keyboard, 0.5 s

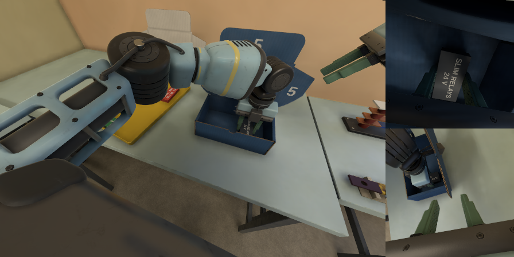R 367 174 344, -52 82 24, 43 1 90, 40. L 200 374 325, 0 100 1, 94 1 -35, 44. Base. Head 22 49. Camera 394, 0 76 65, 100 0 0

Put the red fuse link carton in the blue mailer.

L> r22 s1 z13
